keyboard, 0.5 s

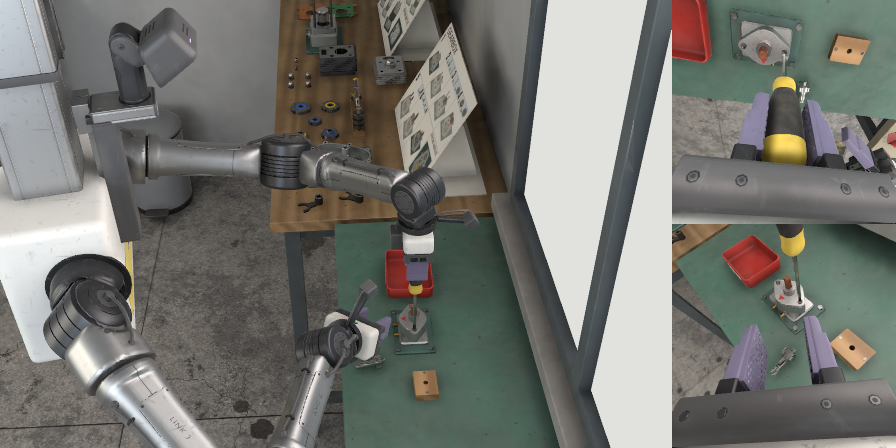R 26 1125 1119, 49 42 76, 84 0 -54, 36. L 111 1075 1214, 0 100 0, 0 0 -100, 29. Base. Camera 1280, -2 62 78, 100 4 0

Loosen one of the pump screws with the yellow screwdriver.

L> a1 f1 s1 q58 x29
